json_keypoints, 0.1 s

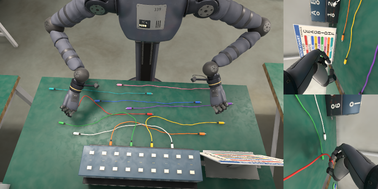R 406 -431 872, 14 -69 -71, 98 22 -2, 2, tips 17 35 106, 18 59 107, 7 45 62, -10 43 56, -22 42 50. L 386 389 909, 20 67 -72, -96 28 0, 9, tips 18 -30 106, 17 -65 108, 7 -43 74, -10 -41 66, -21 -39 60. Base. Camera 791 -37 1760, -49 1 -87, -2 100 2
{"right": {"points": [389.4, -348.1, 957.0, 395.4, -433.2, 871.9, 416.9, -428.5, 871.5], "thumb": [17.0, 35.0, 105.7], "index": [18.3, 58.9, 107.3], "middle": [6.6, 45.3, 62.2], "ring": [-9.9, 42.9, 55.6], "little": [-22.0, 41.9, 50.2]}, "left": {"points": [362.4, 308.8, 995.2, 372.0, 392.8, 908.7, 400.1, 384.5, 908.8], "thumb": [18.0, -29.6, 106.4], "index": [17.4, -64.8, 108.2], "middle": [6.7, -43.2, 73.7], "ring": [-9.8, -40.7, 66.0], "little": [-21.1, -38.9, 59.6]}, "base": [0.0, 0.0, 0.000]}

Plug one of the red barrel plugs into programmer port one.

{"right": {"points": [392.0, -298.1, 962.2, 408.0, -382.0, 877.4, 426.9, -375.4, 876.8], "thumb": [18.2, 43.7, 101.0], "index": [19.9, 49.5, 102.0], "middle": [6.6, 45.3, 62.4], "ring": [-10.1, 42.5, 54.9], "little": [-21.6, 41.7, 50.4]}, "left": {"points": [362.5, 308.9, 994.9, 372.1, 392.9, 908.4, 400.3, 384.6, 908.4], "thumb": [18.5, -30.0, 106.7], "index": [17.1, -63.8, 108.1], "middle": [6.7, -43.2, 73.8], "little": [-20.8, -38.9, 59.7]}, "base": [-0.1, 0.0, 0.000]}
